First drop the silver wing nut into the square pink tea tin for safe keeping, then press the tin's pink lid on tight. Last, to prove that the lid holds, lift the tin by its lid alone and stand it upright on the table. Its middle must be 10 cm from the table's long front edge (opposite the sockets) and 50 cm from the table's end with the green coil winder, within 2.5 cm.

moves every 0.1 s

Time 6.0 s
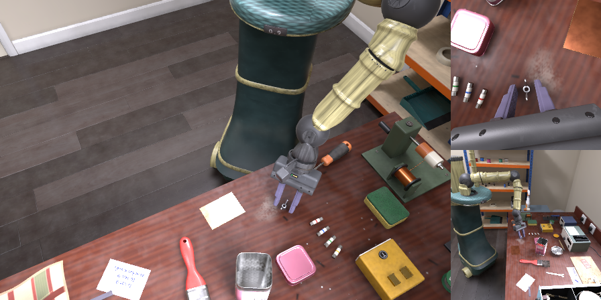C553 R537714362480591463413500549033e584595406

R500500500
R500500501500500500467
hold
hold
hold
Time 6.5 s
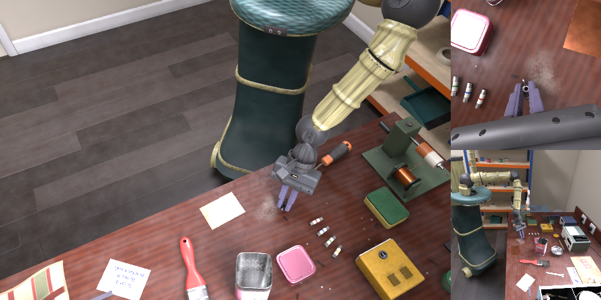C553 R536714362480591464413500549012e584595406

R500497499
R499485496500498500500
R496473492500497500500
R491466481500494500500
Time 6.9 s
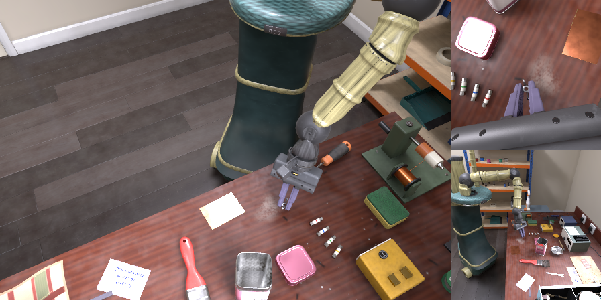C553 R536708360480591463411500546012e582589405

R486463470499491500500
R484462465499490500500
R484463465499490500500
R484466463498489500500
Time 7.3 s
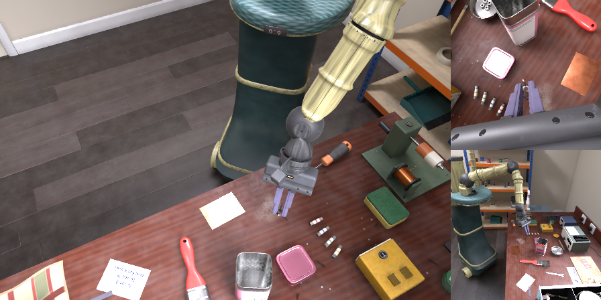C553 R530692346486590459406500533012e565573401

R483470462498489500500
R486480471499492499500
R490489480499495499500
R494494485499496500500
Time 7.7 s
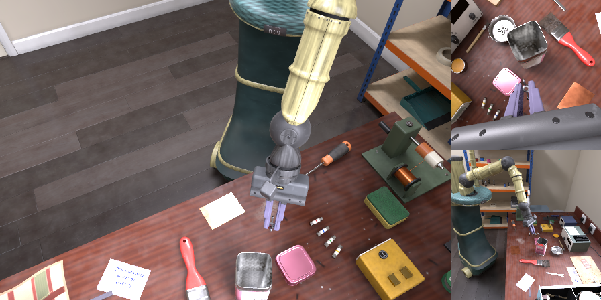C553 R524683334491590456403501522012e543565399

R496496485499496501500e450497498
R494495484499496500500e438500500
R491492482499495500500e443505501
R490495478500494500500
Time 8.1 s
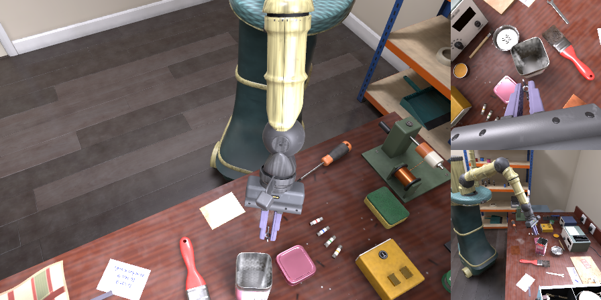C553 R520681326493589455401500516012e521565399

R489497468499492500500
R485498465498491499500
R486499471498492499500
R492499480499495500500
